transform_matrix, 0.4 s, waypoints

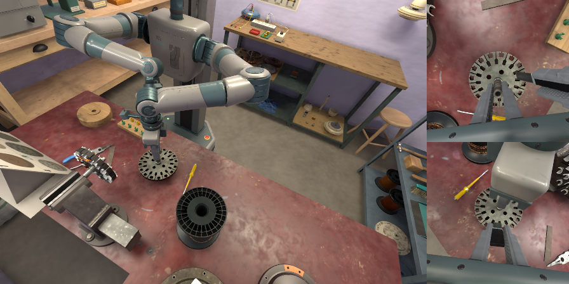R 543 236 126, 39 29 -87, 68 -73 6, 25. L 611 290 101, 0 0 -100, -85 -53 0, 18. Base. Camera 961 637 747, -62 -22 -75, -46 88 13
right matrix: 0.617 0.683 0.390 0.543 0.622 -0.728 0.289 0.236 0.481 0.065 -0.874 0.126; gripper: 0.025
left matrix: 0.529 -0.849 -0.003 0.611 -0.849 -0.529 0.002 0.290 -0.003 0.001 -1.000 0.101; gripper: 0.018
base: 0.000 0.000 0.000

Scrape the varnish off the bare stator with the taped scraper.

right matrix: 0.518 0.783 0.345 0.557 0.711 -0.618 0.336 0.222 0.476 0.071 -0.876 0.125; gripper: 0.016
left matrix: -0.422 -0.907 0.001 0.610 -0.907 0.422 0.001 0.290 -0.001 -0.001 -1.000 0.101; gripper: 0.000
